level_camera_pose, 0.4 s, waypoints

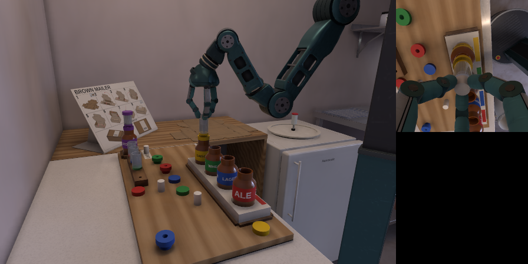R 19 187 835, 0 100 -3, 95 -1 -31, 17, tips 0 -16 153, 15 9 152, -14 8 153. Base. Camera 1314, 0 28 96, 100 0 0
R505547459500600497595499469017t500500500i500500500m500500500 B500500500

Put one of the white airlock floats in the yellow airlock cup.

R505547459500600497595499469023t500496500i504502500m496502500
